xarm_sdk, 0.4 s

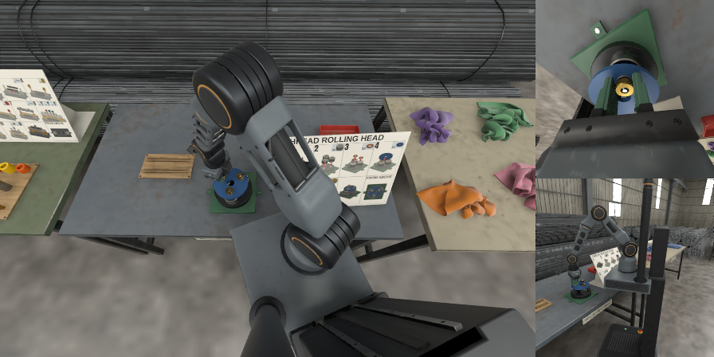R 405 179 113, 0 0 -100, 79 -62 0, 26. Base. Head -20 63. Camera 0 145 800, 43 -16 -89, -34 -94 0
arm.set_servo_cartesian([404.7, 179.5, 113.1, 180.0, 0.0, 51.8])
arm.set_gripper_position(232)
base.move(0.0, 0.0, 0.0)
head.move(-20.1, 62.7)

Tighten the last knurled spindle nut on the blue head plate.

arm.set_servo_cartesian([403.5, 178.9, 113.0, 180.0, -0.1, -4.2])
arm.set_gripper_position(0)
base.move(-0.1, 0.0, 0.0)
head.move(-20.0, 62.6)
